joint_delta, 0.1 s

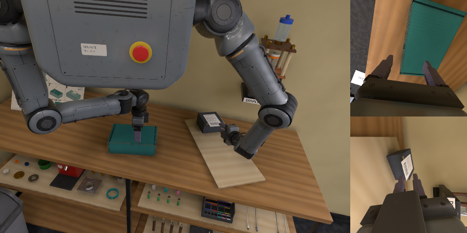R joints -20 46 -36 63 38 30 -29, 348 -489 121, 95 14 -29, 29 2 96, 24. L joints 1 5 -58 92 6 -85 -43, 284 -53 136, 9 -1 -100, 99 -9 9, 80. Torso joints 680. Base. Camera -571 -55 836, 81 -15 -57, -12 -99 10

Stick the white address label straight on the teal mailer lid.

R516485497467500525492500 L500499500499500501500500 B500500500
